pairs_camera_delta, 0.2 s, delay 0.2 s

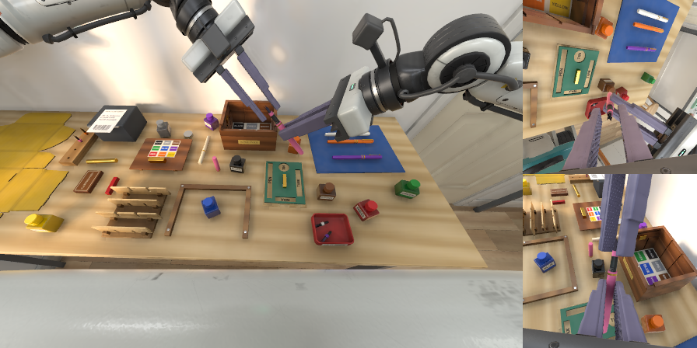R 59 -97 393, -64 15 75, 43 -75 51, 12. L 13 -137 370, 64 65 42, 76 -61 -22, 26. Base. Head 0 56. Camera 453, 0 -56 -83

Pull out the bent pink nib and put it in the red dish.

R: position x=+0 y=+0 z=+0 grip=-12 | L: position x=+1 y=+1 z=+1 grip=-26 | base forward=+0 left=+0 turn_left=+0.0 | head pan=-0.1 tilt=+0.0
